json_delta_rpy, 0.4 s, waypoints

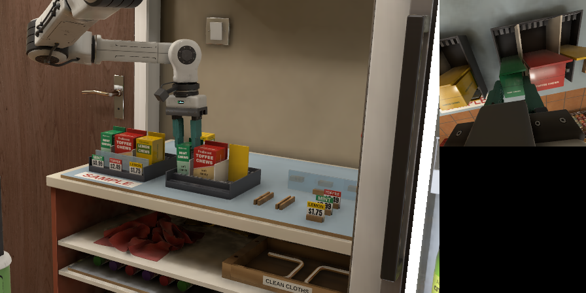R 662 31 113, 0 -7 -100, 1 -100 7, 39. Base. Camera -579 -747 436, 85 47 -22, 49 -87 4

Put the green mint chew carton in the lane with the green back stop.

{"arm": {"position": {"x": 0.3, "y": 0.0, "z": 1.7}, "rotation": {"roll": 0.1, "pitch": 0.1, "yaw": 0.1}, "grip": 0.45}, "base": {"forward": 0.1, "left": -0.2, "turn_left": 0.0}}
